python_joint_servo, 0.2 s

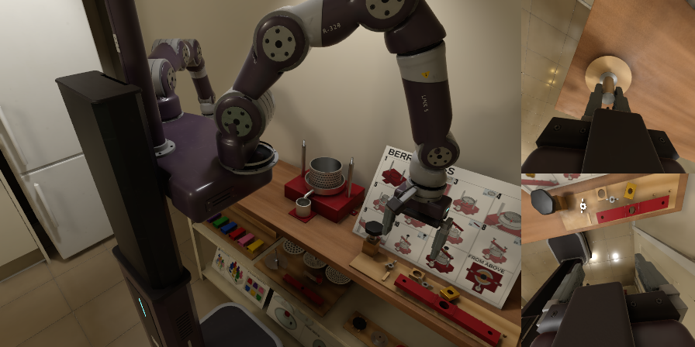R joints 60 31 25 104 0 20 -60, 239 -499 1037, 0 0 -100, 0 -100 0, 94. L joints 39 79 8 64 -1 29 -19, 433 495 870, 0 1 -100, 35 -94 -1, 23. Torso joints 884. Base. Camera -337 -653 1539, 58 62 -53, 71 -70 -4
right.servo_j([1.051, 0.536, 0.443, 1.814, 0.000, 0.350, -1.050])
right.gripper.move(0.094)
left.servo_j([0.687, 1.373, 0.140, 1.113, -0.009, 0.507, -0.325])
left.gripper.move(0.023)
torso.move(0.884)
base.move(0.000, 0.000, 0.000)

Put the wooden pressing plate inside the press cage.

right.servo_j([1.051, 0.536, 0.443, 1.813, 0.000, 0.350, -1.052])
left.servo_j([0.687, 1.344, 0.146, 1.138, -0.012, 0.506, -0.323])
left.gripper.move(0.014)
